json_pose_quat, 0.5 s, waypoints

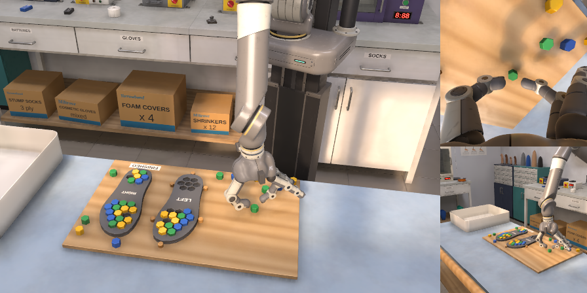R 536 146 47, -8 7 -99, -76 65 10, 28, tips 0 -27 158, 30 123 159, 0 24 160, -30 125 157. Base. Camera 1385 535 862, -71 -42 -56, -52 86 1
{"arm": {"position": [0.536, 0.146, 0.047], "rotation": [0.022, 0.417, -0.907, -0.046], "gripper": 0.028, "thumb": [0.000, -0.027, 0.158], "index": [0.030, 0.123, 0.159], "middle": [0.000, 0.024, 0.160], "ring": [-0.030, 0.125, 0.157]}, "base": [0.000, 0.000, 0.000]}

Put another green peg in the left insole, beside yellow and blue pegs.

{"arm": {"position": [0.535, 0.147, 0.033], "rotation": [0.022, 0.417, -0.908, -0.046], "gripper": 0.013, "thumb": [0.000, -0.020, 0.158], "index": [0.030, 0.125, 0.156], "middle": [0.000, 0.015, 0.160], "ring": [-0.030, 0.124, 0.157]}}
